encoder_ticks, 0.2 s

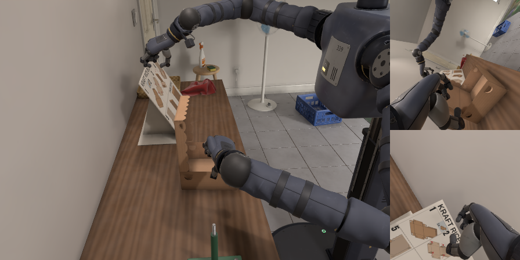R joints 102 45 -99 95 55 -64 36, 671 -248 296, 23 -34 -91, 95 30 13, 18, tips 17 24 107, 17 70 108, 6 43 74, -10 40 66, -21 39 59. L joints 17 49 -23 107 110 -57 -89, 472 148 142, 38 -49 -78, 19 87 -45, 29, tips 16 -17 107, 16 -78 107, 6 -44 75, -10 -40 66, -21 -39 60. Torso joints 739. Base. Camera 498 826 636, 3 -87 -50, -100 -1 -5
3214,2563,919,3123,2671,1321,2454,18,17,24,107,17,70,108,6,43,74,-10,40,66,-21,39,59,2244,2604,1782,3269,3295,1394,1031,29,16,-17,107,16,-78,107,6,-44,75,-10,-40,66,-21,-39,60,739,0,0,2048

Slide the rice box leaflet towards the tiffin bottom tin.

3189,2489,942,2925,2787,1316,2375,18,17,24,107,17,70,108,6,43,75,-10,40,66,-21,39,59,2244,2605,1783,3270,3296,1394,1031,29,16,-17,107,16,-77,107,6,-43,74,-10,-40,66,-21,-39,60,739,0,0,2048
